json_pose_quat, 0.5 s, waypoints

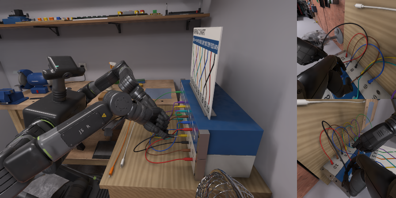R 633 -249 171, 79 -25 -56, 8 95 -31, 1, tips 18 35 106, 18 57 108, 7 46 63, -11 43 55, -22 42 50. L 617 -88 141, 78 29 -55, -12 94 33, 12, tips 18 -27 107, 17 -66 108, 7 -44 74, -10 -40 66, -22 -39 60. Base. Camera 612 -694 513, -9 91 -41, 100 8 -4
{"right": {"position": [0.633, -0.249, 0.171], "rotation": [0.441, -0.034, 0.883, -0.157], "gripper": 0.001, "thumb": [0.018, 0.035, 0.106], "index": [0.018, 0.057, 0.108], "middle": [0.007, 0.046, 0.063], "ring": [-0.011, 0.043, 0.055], "little": [-0.022, 0.042, 0.050]}, "left": {"position": [0.617, -0.088, 0.141], "rotation": [0.440, 0.023, 0.880, 0.178], "gripper": 0.012, "thumb": [0.018, -0.027, 0.107], "index": [0.017, -0.066, 0.108], "middle": [0.007, -0.044, 0.074], "ring": [-0.010, -0.040, 0.066], "little": [-0.022, -0.039, 0.060]}, "base": [0.000, 0.000, 0.000]}

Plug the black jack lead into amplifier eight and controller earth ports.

{"right": {"position": [0.640, -0.235, 0.168], "rotation": [0.444, -0.056, 0.883, -0.145], "gripper": 0.000, "thumb": [0.018, 0.042, 0.102], "index": [0.019, 0.050, 0.104]}, "left": {"position": [0.583, 0.025, 0.170], "rotation": [0.419, -0.055, 0.878, 0.225], "little": [-0.021, -0.039, 0.060]}}
